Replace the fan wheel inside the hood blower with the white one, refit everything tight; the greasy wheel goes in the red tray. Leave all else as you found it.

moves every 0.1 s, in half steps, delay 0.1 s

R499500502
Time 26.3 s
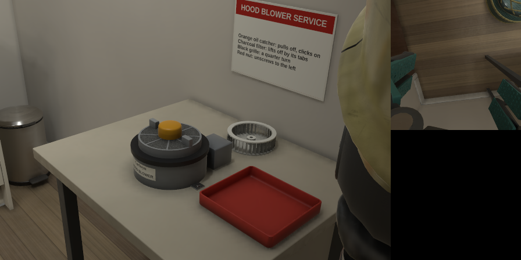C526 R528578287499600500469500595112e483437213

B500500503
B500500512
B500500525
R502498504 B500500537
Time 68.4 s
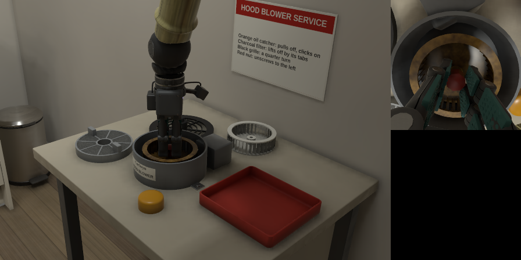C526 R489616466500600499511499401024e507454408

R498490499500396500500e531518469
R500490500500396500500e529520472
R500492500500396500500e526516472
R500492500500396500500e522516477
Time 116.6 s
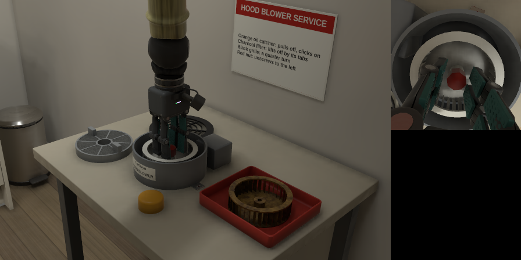C526 R488616467500600500430500429037e482444427

R498500499500486500500e516502490
R500498500500470500500e528506482
R500498500500442500500
R500500500500412500500
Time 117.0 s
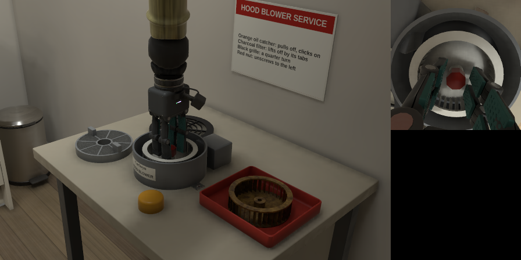C526 R488616467500600500438500421037e485445425

R500500500500398500500
R500500500500396500500
R500500500500396500500
R500500500500396500500e549520463
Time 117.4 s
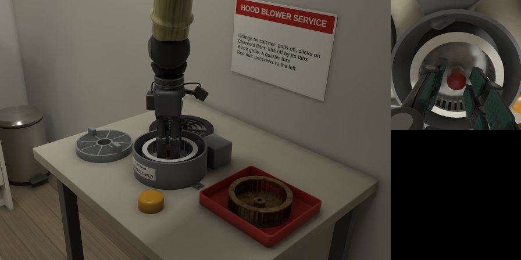C526 R488616467500600499506499400037e496448417

R500500500500396500500
R499500502500394500500
R500498500500394500500e542528465
R500500497500396500500
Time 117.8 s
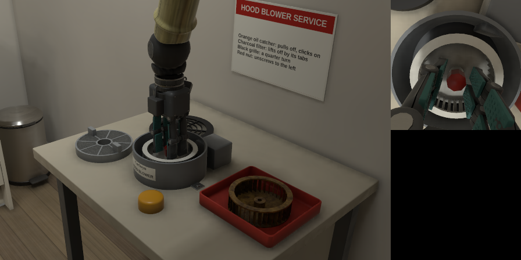C526 R488616467500600499576499435037e506454409

R498500499500396500500e531524471
R499500502500394500500
R499500502500394500500
R500500500500396500500e523518475
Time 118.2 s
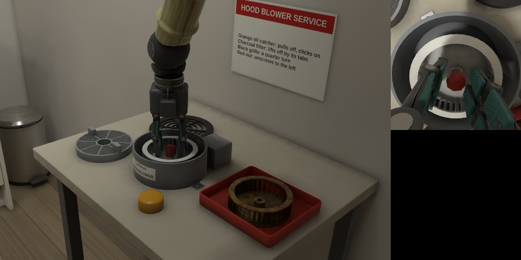C526 R488616467500600499600500509037e513459403

R500498500500396500500
R498500499500394500500
R497500500499396502500
R501500498500398500500e511510486
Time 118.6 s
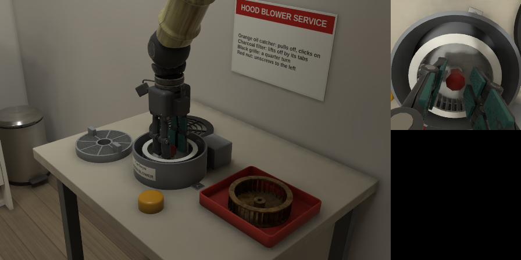C526 R488616467500600500563500577037e518464398

R500500500500400500500
R498500499500400500500
R500500500500400500500
R500500500500400500500
